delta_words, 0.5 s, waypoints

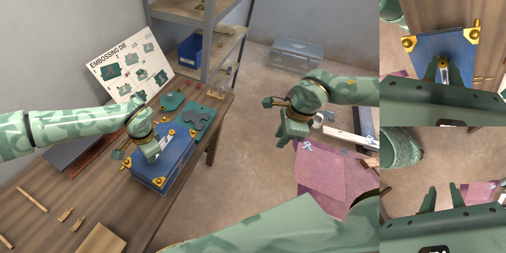R 295 484 331, 0 100 0, 20 0 98, 31. L -134 534 294, -1 100 0, -64 0 77, 24. Base. Camera 1501, 0 78 62, 100 0 0

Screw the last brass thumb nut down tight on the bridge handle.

R down 1 tipaway 0 L down 6 close 24 B500500500
